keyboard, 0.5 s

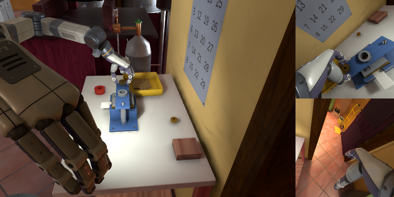R -102 199 178, 0 100 0, 92 0 -38, 96, tips 15 -12 123, 21 106 124, 4 106 125, -13 107 122, -28 104 102. L -105 472 839, -1 100 0, -100 -1 -4, 37, tips 15 -21 124, 24 -73 126, 7 -73 125, -10 -41 66, -21 -39 60. Base. Camera 598, 2 56 83, 100 -3 0

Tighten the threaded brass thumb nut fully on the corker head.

L> d1 r1 q55
